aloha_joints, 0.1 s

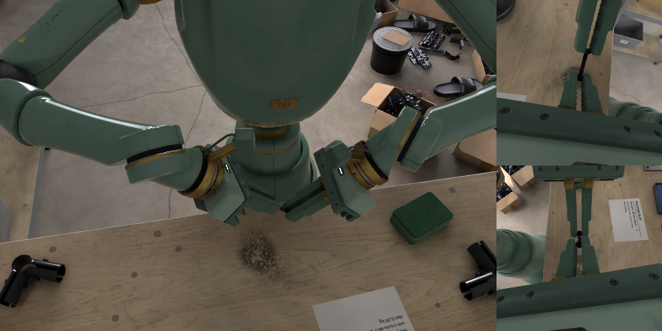R joints 78 50 -73 108 127 -71 -34, 453 -95 167, -1 71 -71, 97 16 16, 9. L joints 74 28 -76 102 -106 60 -41, 453 -54 135, 1 -75 -66, -100 -1 -1, 8. Torso joints 366. Camera 832 -185 759, -61 10 -79, 16 99 -1
[1.289, 0.486, -1.320, 1.774, -1.856, 1.052, -0.716, 0.08, 1.365, 0.875, -1.276, 1.888, 2.225, -1.235, -0.589, 0.08, 0.366]

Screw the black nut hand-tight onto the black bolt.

[1.290, 0.487, -1.319, 1.775, -1.854, 1.052, -0.717, 0.00, 1.435, 0.887, -1.367, 1.894, 2.239, -1.179, -0.109, 0.00, 0.366]
